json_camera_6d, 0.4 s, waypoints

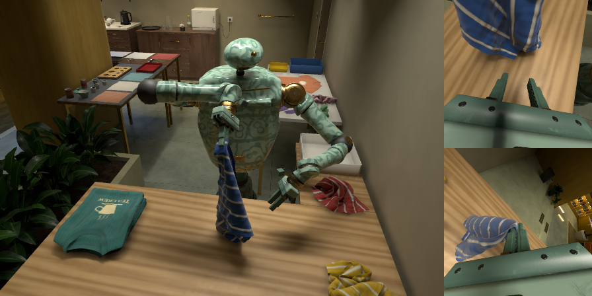R 2 -14 1040, -12 90 -42, -56 -41 -72, 2. L 204 230 1241, -63 72 29, 2 -36 93, 41. Base. Camera 1801, 0 -86 -51
{"right": {"position": [0.002, -0.014, 1.040], "rotation": [0.820, -0.150, -0.552, -0.559, -0.413, -0.719], "gripper": 0.002}, "left": {"position": [0.204, 0.230, 1.241], "rotation": [-0.774, -0.596, -0.214, 0.017, -0.357, 0.934], "gripper": 0.041}, "base": [0.000, 0.000, 0.000]}

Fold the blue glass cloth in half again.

{"right": {"position": [-0.035, 0.000, 1.054], "rotation": [0.918, -0.033, -0.394, -0.380, -0.352, -0.856], "gripper": 0.000}, "left": {"position": [0.190, 0.237, 1.231], "rotation": [-0.823, -0.567, -0.024, 0.197, -0.326, 0.925], "gripper": 0.041}, "base": [0.000, 0.000, 0.000]}
